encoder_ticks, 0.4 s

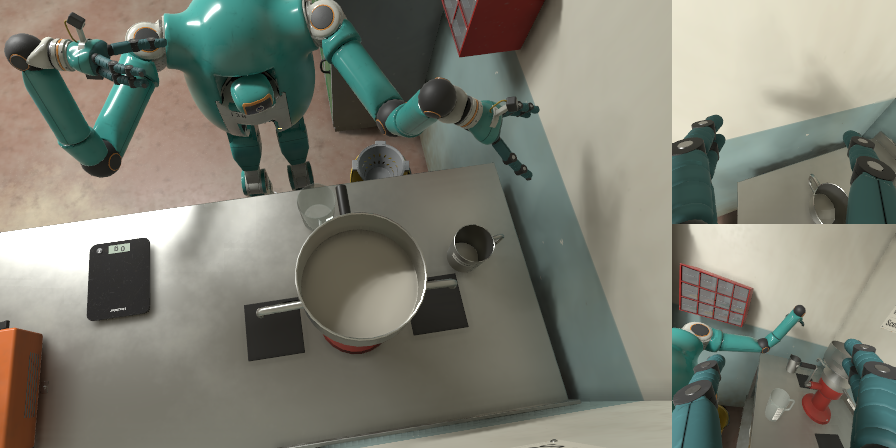R joints 77 38 30 120 -71 95 -94, 283 -145 529, 16 98 -7, 91 -12 39, 126, tips 0 -75 146, 12 74 147, -12 74 147. L joints 77 38 17 80 -40 -107 109, 517 592 413, 26 85 -46, 95 -32 -5, 126, tips 0 75 145, 12 -74 147, -12 -74 147. Torso joints 487. Camera 964 133 1252, -36 4 -93, 15 99 -1
2921,2477,2393,3411,1235,3129,976,126,0,-75,146,12,74,147,-12,74,147,2926,2484,2237,2955,1590,833,3283,126,0,75,145,12,-74,147,-12,-74,147,487

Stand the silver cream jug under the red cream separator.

2925,2479,2393,3411,1236,3128,977,126,0,-75,146,12,74,147,-12,74,147,2839,2585,2057,3010,1869,864,3506,126,0,75,145,12,-74,147,-12,-74,147,486
